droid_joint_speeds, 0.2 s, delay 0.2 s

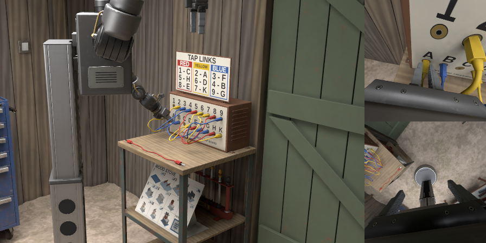R joints 161 9 -124 113 -40 57 -161, 372 -82 1445, 0 0 -100, 0 -100 0, 110. L joints 23 73 -87 69 19 -18 -70, 421 737 893, 67 37 -64, 48 -88 0, 15. Torso joints 929. Base. Camera 9 -1576 1510, 20 95 -26, 98 -20 2

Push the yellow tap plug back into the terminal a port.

[0.06, 0.08, 0.04, 0.11, 0.01, -0.02, 0.06, 0.00, -0.11, 0.13, -0.03, 0.28, 0.16, -0.14, -0.03, 0.76, 0.000, 0.002, 0.000, -0.01]
